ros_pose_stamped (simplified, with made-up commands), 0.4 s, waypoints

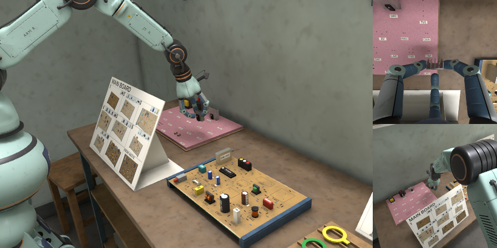R 627 -121 136, 26 1 -97, -45 -88 -13, 29, tips 0 -26 146, 23 13 146, -14 8 143. Base. Camera 5 -1162 626, 44 80 -40, 85 -52 -9
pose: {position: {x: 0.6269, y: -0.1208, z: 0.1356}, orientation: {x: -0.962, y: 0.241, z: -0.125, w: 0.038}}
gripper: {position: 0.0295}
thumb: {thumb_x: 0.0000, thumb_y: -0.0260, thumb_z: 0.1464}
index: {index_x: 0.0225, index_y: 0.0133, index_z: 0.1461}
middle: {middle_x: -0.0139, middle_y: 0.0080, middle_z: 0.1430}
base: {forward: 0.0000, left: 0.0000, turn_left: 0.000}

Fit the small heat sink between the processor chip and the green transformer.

pose: {position: {x: 0.5944, y: -0.2683, z: 0.1356}, orientation: {x: -0.962, y: 0.241, z: -0.125, w: 0.036}}
gripper: {position: 0.0145}
thumb: {thumb_x: 0.0000, thumb_y: -0.0199, thumb_z: 0.1443}
index: {index_x: 0.0173, index_y: 0.0052, index_z: 0.1430}
middle: {middle_x: -0.0139, middle_y: 0.0085, middle_z: 0.1426}
base: {forward: 0.0000, left: -0.0001, turn_left: 0.000}
